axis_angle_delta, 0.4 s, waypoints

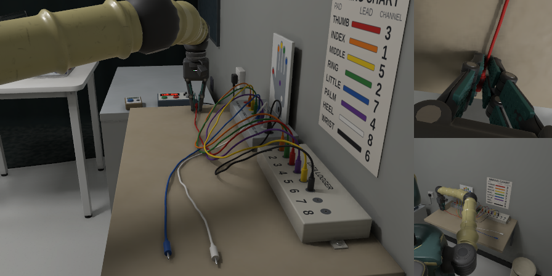R 914 132 823, 0 0 -100, -83 56 0, 10. Base. Camera 242 -920 1219, 52 76 -38, 83 -56 0

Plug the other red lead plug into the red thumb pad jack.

position: 0.1 -0.2 5.3; rotation: -0.70 -0.28 0.66 10.2; gripper: 0.0
base: 0.0 0.0 0.0
